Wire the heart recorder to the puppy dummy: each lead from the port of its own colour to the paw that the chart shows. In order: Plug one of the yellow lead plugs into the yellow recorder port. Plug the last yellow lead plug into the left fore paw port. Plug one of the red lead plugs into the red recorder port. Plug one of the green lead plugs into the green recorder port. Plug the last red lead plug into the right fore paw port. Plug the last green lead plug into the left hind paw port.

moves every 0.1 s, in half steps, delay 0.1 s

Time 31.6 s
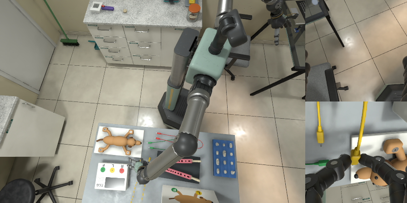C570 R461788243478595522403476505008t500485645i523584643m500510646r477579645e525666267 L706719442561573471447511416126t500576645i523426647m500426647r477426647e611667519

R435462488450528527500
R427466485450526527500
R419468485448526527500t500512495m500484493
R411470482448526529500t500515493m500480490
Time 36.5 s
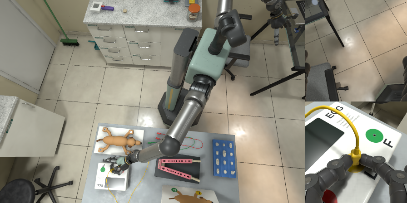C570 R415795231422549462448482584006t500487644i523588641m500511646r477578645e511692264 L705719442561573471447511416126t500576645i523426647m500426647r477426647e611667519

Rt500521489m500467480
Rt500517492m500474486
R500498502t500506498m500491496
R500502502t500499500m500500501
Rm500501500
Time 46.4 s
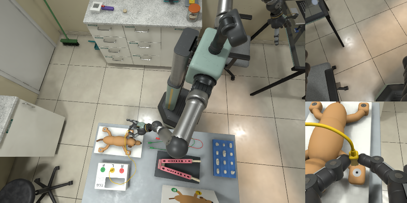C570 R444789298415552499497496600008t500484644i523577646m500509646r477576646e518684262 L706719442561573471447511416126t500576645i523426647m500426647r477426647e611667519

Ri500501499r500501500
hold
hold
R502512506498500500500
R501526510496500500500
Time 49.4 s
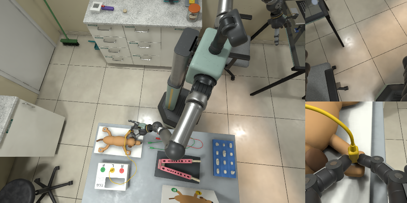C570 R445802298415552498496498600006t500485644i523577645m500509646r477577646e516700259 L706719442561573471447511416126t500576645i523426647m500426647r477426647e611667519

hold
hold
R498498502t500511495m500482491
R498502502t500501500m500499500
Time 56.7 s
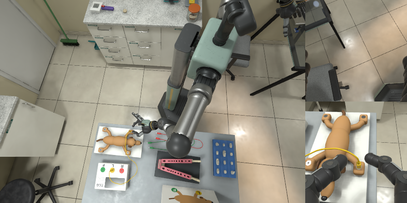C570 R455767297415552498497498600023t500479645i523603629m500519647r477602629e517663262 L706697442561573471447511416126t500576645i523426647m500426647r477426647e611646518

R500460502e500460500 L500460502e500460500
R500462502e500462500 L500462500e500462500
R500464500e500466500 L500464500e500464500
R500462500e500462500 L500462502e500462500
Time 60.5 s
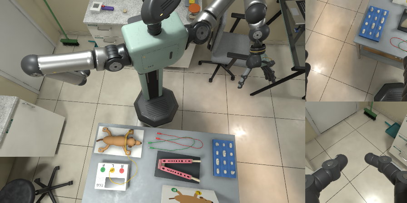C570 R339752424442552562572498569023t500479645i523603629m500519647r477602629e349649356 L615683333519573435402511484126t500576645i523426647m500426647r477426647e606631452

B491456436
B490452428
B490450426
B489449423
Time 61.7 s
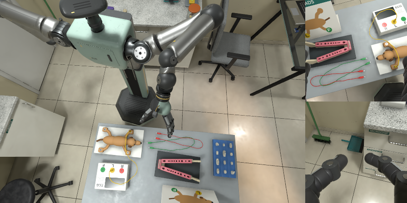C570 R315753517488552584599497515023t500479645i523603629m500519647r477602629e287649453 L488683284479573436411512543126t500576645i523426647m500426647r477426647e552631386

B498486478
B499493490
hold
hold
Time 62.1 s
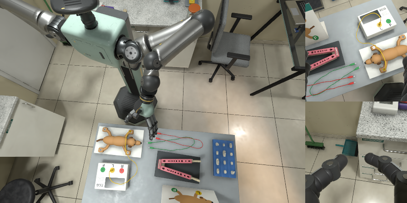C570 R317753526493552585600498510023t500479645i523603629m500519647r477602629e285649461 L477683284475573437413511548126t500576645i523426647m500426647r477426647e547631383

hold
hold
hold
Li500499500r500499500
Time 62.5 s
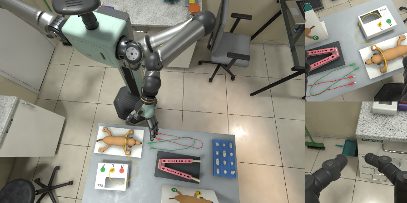C570 R317752525493552585600498510023t500479645i523603629m500519647r477602629e285649461 L477683283475573437413511548126t500576645i523426647m500426647r477426647e547631383

Li500493497r500493497
Li500486493r500486493
Li500482490r500482490
Li500479487r500479487
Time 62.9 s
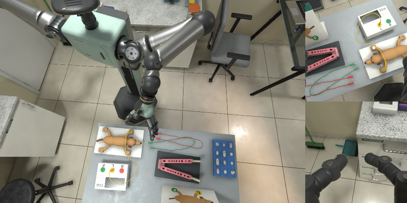C570 R317753525493552585600498510023t500479645i523603629m500519647r477602629e285649461 L477683284475573437413511548126t500576645i523414641m500426647r477414641e547631383

Li500485489r500485489
Li500490492r500490492
hold
hold
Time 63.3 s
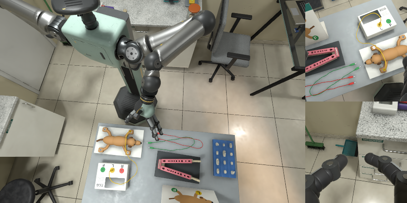C570 R317753525493552585600498510023t500479645i523603629m500519647r477602629e285649461 L477683284475573437413511548126t500576645i523399631m500426647r477399631e547631383

L506512496506498506500t500497500m500503500
L512528493513498515500t500494500m500506500
L519546489521496523500t500491500m500509500
L523558487524494532500t500489500m500510500
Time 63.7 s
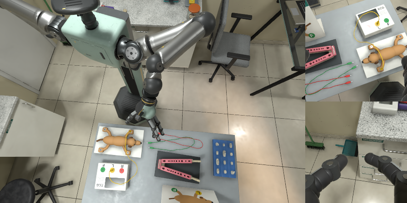C570 R317753525493552585600498510023t500479645i523603629m500519647r477602629e285649461 L478687283470575441412502547123t500572645i523398630m500431647r477398630e550635381

L527566486528492536500t500490500m500511500
L531570486528490538500t500492500m500511500
L531572488528488538500t500494500m500511500
L531574492530486540500t500494500m500511500
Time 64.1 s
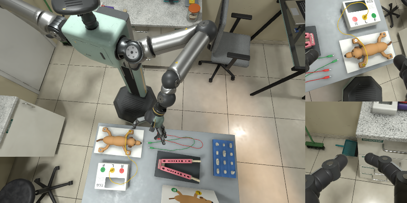C570 R317753525493552585600498510023t500479645i523603629m500519647r477602629e285649461 L484702280453576455413468538099t500561646i523398629m500444647r477398629e553644380

L530574494530486538500t500494499m500511500
L532578494530484536500t500493499m500511500
L530580496530484534500t500492499m500511500
L530582498532482534500t500491500m500512500
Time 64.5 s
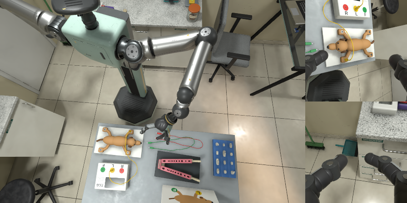C570 R317753525493552585600498510023t500479645i523603629m500519647r477602629e285649461 L491721278435568466425435515077t500553645i523398629m500458647r477398629e555650376

L530582500536482530500t500491500m500512500
L528582502538482528500t500491500m500512500
L524582502539484525500t500491500m500512500
L524584502541484521500t500491500m500512500
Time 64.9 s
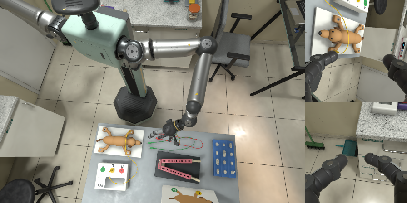C570 R317753525493552585600498510023t500479645i523603629m500519647r477602629e285649461 L497739279424561475441421486054t500543645i523398629m500472647r477398629e555657367

L522582501543484517500t500490500m500506500
L520584501547484515500t500489500m500505500
L516582499548486509500t500488500
L516582497548488505500t500488500
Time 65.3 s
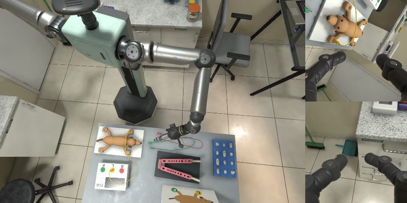C570 R317752525493552585600498510023t500479645i523603629m500519647r477602629e285649461 L502757279420559487453425453036t500532645i523398629m500479647r477398629e553666355

L514584497548488501500t500497499m500503499
L514582497548490497500t500494498i500502502m500511496r500502502
L514584497549492491500t500498500i500499500m500500499r500499500
L514582499547492485500t500496501m500498501
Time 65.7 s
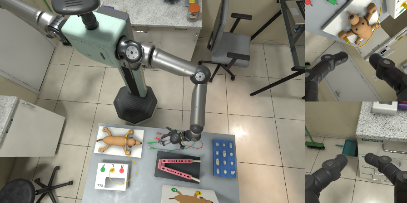C570 R317752525493552585600498510023t500479645i523603629m500519647r477602629e285649461 L505776278421562503457449426022t500526644i523398630m500486645r477398630e547679339

L512580501545494481500t500497501e437558412
L510576501544496477500t500499500m500499501e420554407
L510564499538500470500t500493498i500501501m500509497r500501501
L510554503532504466500t500498500i500498498m500499500r500498498
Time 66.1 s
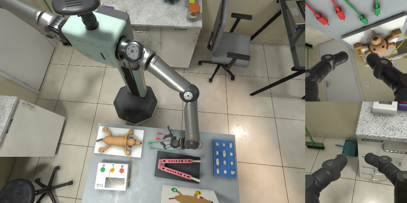C570 R317752525493552585600498510023t500479645i523603629m500519647r477602629e285649461 L508791278430569519456479413024t500523645i523399631m500482647r477399631e530692321

L508534499522506469500i500498498r500498498
L506518498514506475500
L506508502507504486500
L502502502
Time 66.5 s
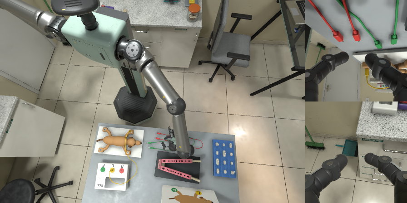C570 R317752525493552585600498510023t500479645i523603629m500519647r477602629e285649461 L510798278445577532451501413023t500522645i523399631m500481646r477399631e519695312

L502500502500502498500
hold
hold
hold
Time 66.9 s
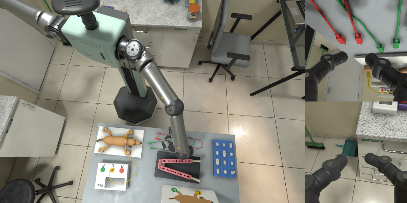C570 R317752525493552585600498510023t500479645i523603629m500519647r477602629e285649461 L510798278446578533450502413023t500522645i523399631m500481647r477399631e519695312

hold
L500496504
hold
hold
hold
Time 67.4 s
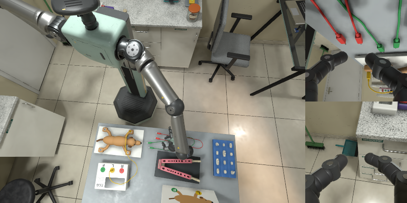C570 R317752525493552585600498510023t500479645i523603629m500519647r477602629e285649461 L510798279446578533450502413023t500522645i523399631m500481647r477399631e519695312

L490514507
L479530513
L469540516
L461542518498500502500
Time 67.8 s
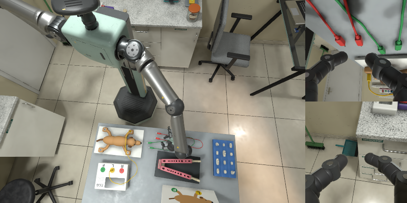C570 R317752525493552585600498510023t500479645i523603629m500519647r477602629e285649461 L507802280446578533450502413023t500522645i523399631m500481647r477399631e519697313

L465538518
L475532516
L485528513
L494522508
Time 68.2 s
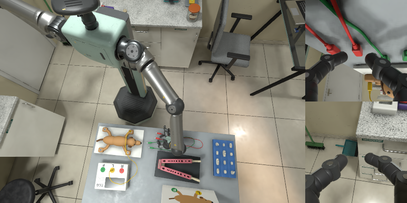C570 R317752525493552585600498510023t500479645i523603629m500519647r477602629e285649461 L500811283446577532450501413023t500522645i523399631m500481647r477399631e520701315

L498510504
L500504504
hold
hold
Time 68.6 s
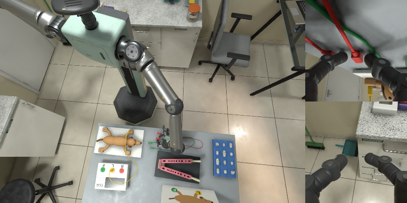C570 R317753525493552585600498510023t500479645i523603629m500519647r477602629e285649461 L499812284445578532450501413022t500520645i523399631m500481647r477399631e520702315

Lt500498500i500498498m500503500r500498498
Lt500496500m500505500
hold
Lm500505500
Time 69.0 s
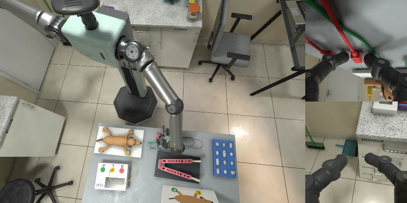C570 R317753525493552585600498510023t500479645i523603629m500519647r477602629e285649461 L499812283445578532450500413017t500519645i523400631m500484647r477400631e520702315

Lt500496500m500505500
Lt500496500m500505500
Lm500505500
Lt500499500m500502499
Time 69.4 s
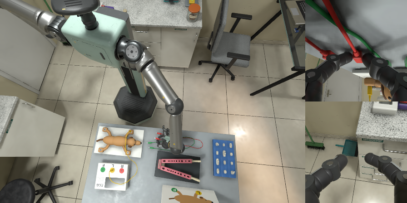C570 R317753525493552585600498510023t500479645i523603629m500519647r477602629e285649461 L499812283445578532450500413012t500517645i523400631m500488647r477400631e520702315

Lt500491496i500499499m500514493r500499499
Lt500483492i500502502m500526485r500502502
Lt500476488i500505504m500533479r500505504
L504502504502500498500i500507506m500531481r500507505
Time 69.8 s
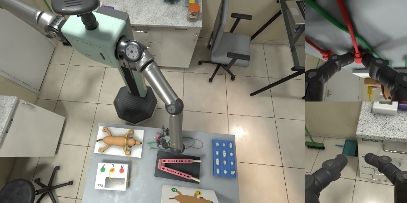C570 R317753525493552585600498510023t500479645i523603629m500519647r477602629e285649461 L499812284446578532450501413007t500516644i523401633m500491645r477404635e520702315

L504494504i500508506r500507505
L504478502t500478490m500530482r500507505
L506458500t500481491i500507505m500527484r500507504
L512442499t500487495i500507504m500519491r500507504
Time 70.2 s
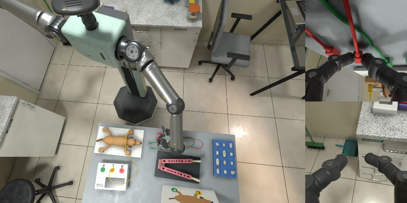C570 R317752525493552585600498510023t500479645i523603629m500519647r477602629e285649461 L500808284446578532450502413007t500515644i523408638m500491645r477411640e523699316

L516440499t500491497i500507504m500513495r500506503
L516452499i500506503r500506503
L512470499i500506503r500506503
Li500506503m500514494
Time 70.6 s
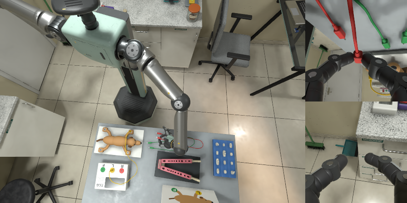C570 R317752525493552585600498510023t500479645i523603629m500519647r477602629e285649461 L503798283446578532451502413008t500516644i523416642m500490646r477418643e527692318

L502496502i500505503r500504502
hold
hold
hold
L496482498496506494500
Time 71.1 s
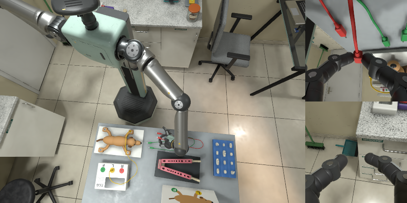C570 R317752525493552585600498510023t500479645i523603629m500519647r477602629e285649461 L503798283446578532450502413008t500516644i523421645m500490646r477422645e527692318

L489466491493512486500
L469456478489518479500t500489496i500499499m500515493
L450452463488522473500t500490496m500514494
L429450445482526469500t500488495m500517492
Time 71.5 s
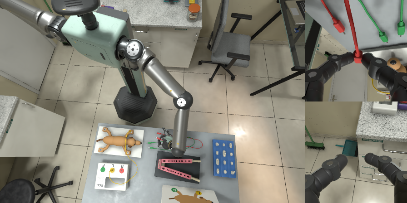C570 R317752525493552585600498510023t500479645i523603629m500519647r477602629e285649461 L499791279458585532442503418008t500516644i523421645m500490646r477422645e528685317

L414452432478528465500t500489496i500502500m500515493
L408458428476530462500t500487494m500519491
L405462426472532462500t500489496i500502501m500515493r500501500e412466436
L404468428468532462500t500487494m500519491e400456437
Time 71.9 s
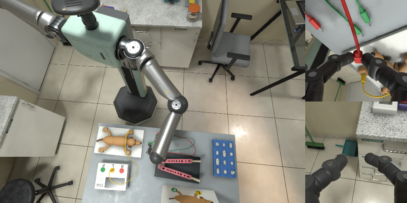C570 R317752525493552585600498510023t500479645i523603629m500519647r477602629e285649461 L481782264489597523427508432008t500516644i523423645m500490646r477422645e514679306

L406470428464532464500t500485493m500522488e395462445
L406474430462532466500t500482492m500525486r500499500e391472453
L406480430460534467500t500480490m500528483
L410486432456534469500t500478489m500531481
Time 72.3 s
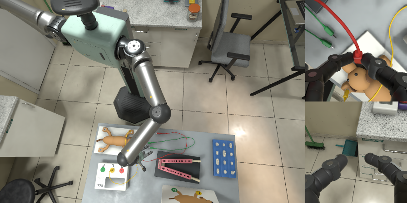C570 R317753525493552585600498510023t500479645i523603629m500519647r477602629e285649461 L462776248517598496415513448007t500515644i523423645m500491646r477422645e492672296

L414490434454532471500
L420496437452532475500t500479489
L425504443449530479500e424526495
L441516454451528485500e444534500
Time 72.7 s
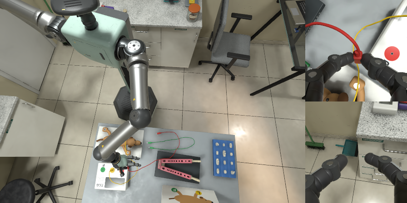C570 R317753525493552585600498510023t500479645i523603629m500519647r477602629e285649461 L442774230531583453407516467007t500515644i523423645m500491646r477422645e473674293

L454526465457526487500
L473530480466520492500
L487532491474514496500e490536503
L498520500486508499500t500479490m500532480
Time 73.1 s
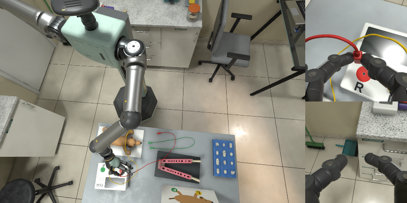C570 R317753525493552585600498510023t500479645i523603629m500519647r477602629e285649461 L434778224528567431404516477007t500515644i523423645m500490646r477422645e466681294

L504508502
Lt500484493i500501500m500525486r500501500
Lt500490496i500502501m500517492
Lt500491497i500501500m500515493
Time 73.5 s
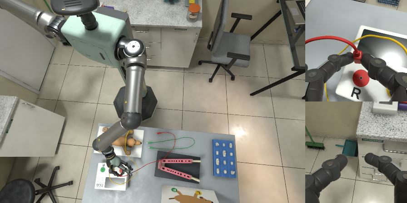C570 R317753525493552585600498510023t500479645i523603629m500519647r477602629e285649461 L434780224527564428404515478007t500515644i523423646m500490646r477423646e466682294

hold
L506500500i500499499
L506502500
hold
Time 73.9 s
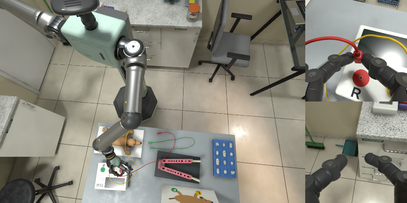C570 R317753525493552585600498510023t500479645i523603629m500519647r477602629e285649461 L434780224527564428404515478008t500516644i523424645m500490646r477423646e467682294

hold
hold
L497508516498500502500
L492518532498500504500
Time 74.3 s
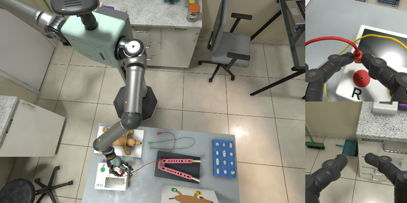C570 R317753525493552585600498510023t500479645i523603629m500519647r477602629e285649461 L433782226526564427403515478008t500516644i523423645m500490646r477423646e466682294

L494526532498500506500
L497528522
L499528512
L500524504
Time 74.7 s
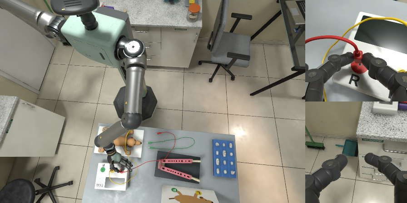C570 R317753525493552585600498510023t500479645i523603629m500519647r477602629e285649461 L432787230525564427403512478008t500516644i523423645m500490646r477423646e466686295

L502522502
L504520502
L504512502
Lt500489496i500499500m500517492r500499500
